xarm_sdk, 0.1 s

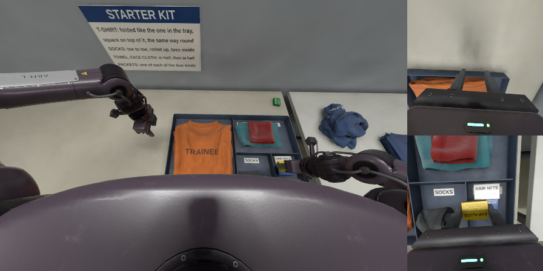R 267 -365 106, 28 1 -96, 3 -100 0, 59. L 425 235 150, 8 1 -100, 100 -3 8, 44. Base. Head 0 63. Camera 117 -1 694, 45 0 -89, 0 -100 0
right.set_servo_cartesian([267.3, -364.6, 106.0, -179.8, -16.0, 1.7])
right.set_gripper_position(456)
left.set_servo_cartesian([424.8, 235.1, 150.1, 175.6, -0.6, 88.5])
left.set_gripper_position(336)
base.move(0.0, 0.0, 0.0)
head.move(-0.1, 63.0)

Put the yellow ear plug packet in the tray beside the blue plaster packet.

right.set_servo_cartesian([229.2, -378.0, 91.4, -179.8, -16.0, 0.2])
right.set_gripper_position(440)
left.set_servo_cartesian([424.9, 235.4, 150.1, 175.5, -0.6, 88.5])
head.move(0.0, 63.0)
